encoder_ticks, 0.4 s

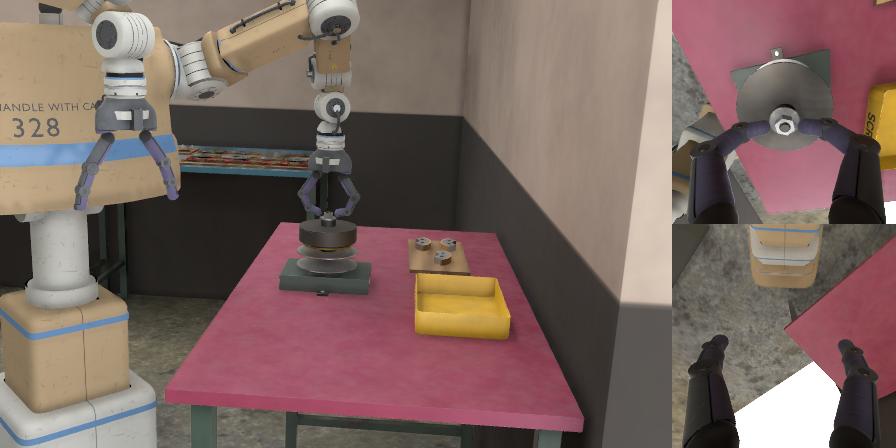R joints 127 -9 -98 98 -70 33 111, 284 7 280, 0 0 -100, 0 100 0, 126, tips 0 -74 146, 0 74 147. L joints 122 24 104 131 51 5 -28, 129 534 151, 0 0 -100, 82 57 -1, 29, tips 0 23 130, 0 -22 131. Torso joints 539. Base. Camera 1329 -482 513, -73 64 -23, 65 76 3
3494,1940,930,3161,1256,2427,3309,126,0,-74,146,0,74,147,3436,2321,3232,3542,2633,2104,1726,29,0,23,130,0,-22,131,539,0,0,2048

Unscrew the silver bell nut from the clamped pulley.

3494,1940,930,3162,1255,2427,3309,126,0,-74,146,0,74,147,3409,2317,3218,3543,2668,2097,1201,18,0,20,130,0,-15,131,539,0,0,2048
